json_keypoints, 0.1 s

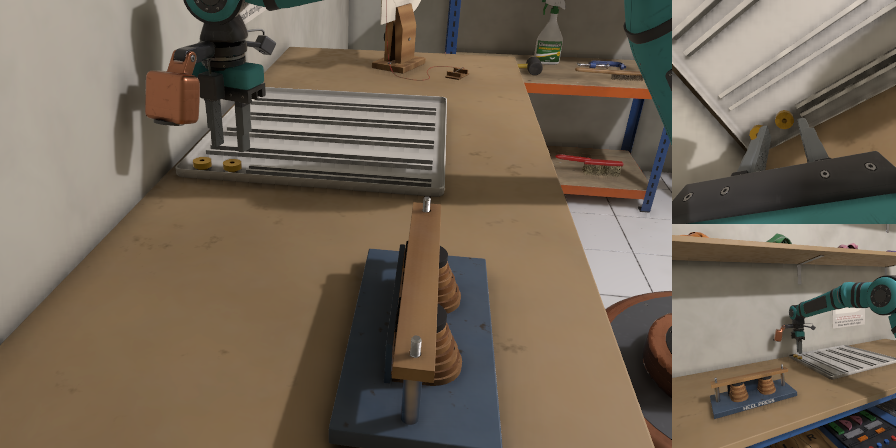R 917 90 855, 0 0 -100, -96 29 0, 39. Camera 589 958 1213, 16 -86 -48, -98 -18 1
{"arm": {"points": [917.6, 89.8, 975.3, 945.8, 81.1, 855.3, 889.1, 98.1, 855.3]}}

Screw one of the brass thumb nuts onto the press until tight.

{"arm": {"points": [917.6, 89.6, 967.9, 945.9, 80.9, 847.9, 889.2, 97.9, 847.9]}}
